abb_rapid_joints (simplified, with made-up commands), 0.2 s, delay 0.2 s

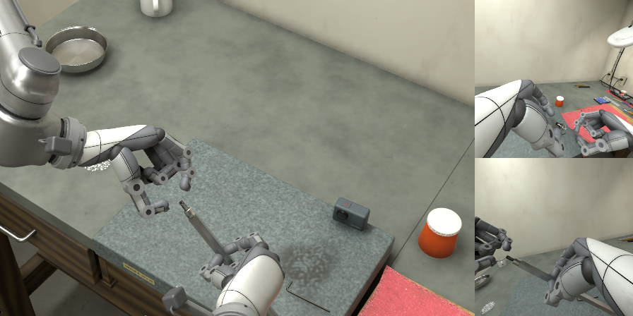R joints 65 54 -21 99 107 -63 39, 663 -119 286, -26 76 -59, 86 46 21, 0, tips 18 41 123, 19 62 124, 7 49 67, -11 46 60. L joints 138 44 -94 94 -99 74 -43, 608 -68 359, 51 -47 -72, -75 -65 -10, 14, tips 16 -29 122, 18 -72 123, 7 -47 80, -11 -43 71. Torso joints 632. Camera 564 -689 1092, 14 67 -73, 98 -18 2
T_ROB_R: MoveAbsJ [65.0,54.4,-20.9,98.6,106.9,-63.5,39.4], v10, fine, tool0;
T_ROB_R: g_MoveTo 0.0;
T_ROB_R: Set_thumb [18.0,40.9,122.8];
T_ROB_R: Set_index [19.3,62.3,124.3];
T_ROB_R: Set_middle [7.2,48.5,67.4];
T_ROB_R: Set_ring [-10.7,46.3,60.5];
T_ROB_L: MoveAbsJ [138.1,43.8,-93.6,94.1,-98.6,74.3,-43.5], v10, fine, tool0;
T_ROB_L: g_MoveTo 13.9;
T_ROB_L: Set_thumb [16.2,-29.4,122.1];
T_ROB_L: Set_index [17.6,-72.0,123.4];
T_ROB_L: Set_middle [6.6,-47.1,79.6];
T_ROB_L: Set_ring [-11.2,-43.5,71.0];
Set_torso [632.1];

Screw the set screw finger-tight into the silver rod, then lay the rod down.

T_ROB_R: MoveAbsJ [65.0,54.4,-20.9,98.7,106.9,-63.4,39.4], v10, fine, tool0;
T_ROB_R: Set_thumb [20.0,69.9,104.8];
T_ROB_R: Set_index [24.2,36.0,107.1];
T_ROB_R: Set_middle [7.2,48.5,67.3];
T_ROB_R: Set_ring [-10.8,46.3,60.4];
T_ROB_L: MoveAbsJ [134.5,35.9,-91.4,71.8,-74.5,92.1,-19.9], v500, fine, tool0;
T_ROB_L: Set_thumb [16.2,-29.8,122.0];
T_ROB_L: Set_index [17.6,-71.8,123.3];
T_ROB_L: Set_middle [6.6,-47.4,79.8];
T_ROB_L: Set_ring [-11.2,-43.3,70.7];
